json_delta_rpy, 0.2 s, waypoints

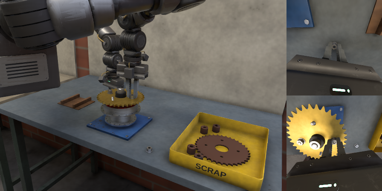R 429 -87 143, 0 0 -100, 56 -83 0, 16. L 488 164 17, 0 0 -100, -17 99 0, 16. Base. Camera -54 -786 471, 57 74 -36, 80 -60 3

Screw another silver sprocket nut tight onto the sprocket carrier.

{"right": {"position": {"x": 0.0, "y": -0.9, "z": -0.1}, "rotation": {"roll": 0.0, "pitch": 0.0, "yaw": -7.0}, "grip": 0.28}, "left": {"position": {"x": 0.2, "y": -0.2, "z": 0.0}, "rotation": {"roll": 0.1, "pitch": 0.0, "yaw": 0.0}, "grip": 0.00}}
